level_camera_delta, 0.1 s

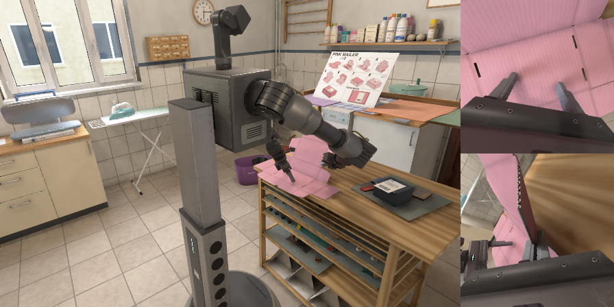R 475 667 1337, -25 57 78, 90 44 -3, 3. L 298 740 1352, 45 89 7, 13 1 -99, 80. Base. Camera 1609, -2 40 92, 100 6 0

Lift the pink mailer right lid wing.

R492494491507485488497 L498511499499501502499 B500500500
